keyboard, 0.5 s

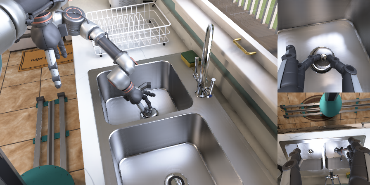R -274 439 619, 0 100 0, -24 0 97, 126, tips 0 -75 145, 23 74 147, 0 74 147, -23 74 147. L -1 871 852, 56 83 -4, -7 0 -100, 14, tips 0 17 145, 23 -85 143, 0 -15 146, -23 -80 144. Camera 1660, -4 67 74, 100 6 0

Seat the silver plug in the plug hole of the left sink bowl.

L> a3 f13 w3 x14
